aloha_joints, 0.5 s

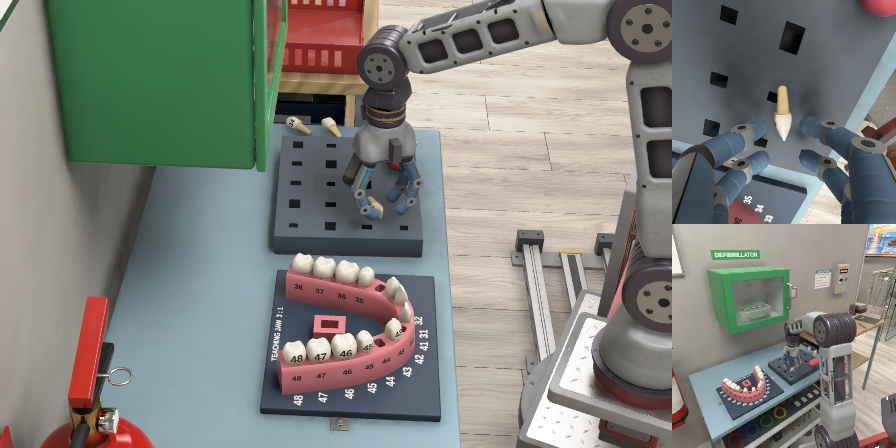R joints 86 9 109 2 64 140, 361 -446 67, 4 3 -100, -69 72 0, 30, tips 18 -23 147, 18 23 146, -18 23 147, -18 -23 146. Torso joints 166. Base. Camera 1702 52 1100, -73 -31 -60, -41 91 3
[1.495, 0.153, 1.905, 0.043, 1.113, 2.435, 0.24, 0.018, -0.023, 0.147, 0.018, 0.023, 0.146, -0.018, 0.023, 0.147, -0.018, -0.023, 0.146, 0.166, 0.000, 0.000, 0.000]

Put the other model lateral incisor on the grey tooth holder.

[1.495, 0.169, 1.932, 0.044, 1.069, 2.434, 0.01, 0.018, -0.015, 0.147, 0.018, 0.015, 0.146, -0.018, 0.015, 0.147, -0.018, -0.013, 0.146, 0.166, 0.000, 0.000, 0.000]
